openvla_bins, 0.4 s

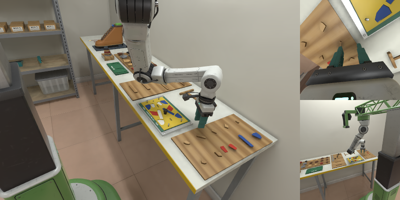R 235 104 805, -5 82 57, -8 -57 82, 43. Base. Camera 1450, 5 -82 -57

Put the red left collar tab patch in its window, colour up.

179 152 98 130 71 90 116 128 128 128
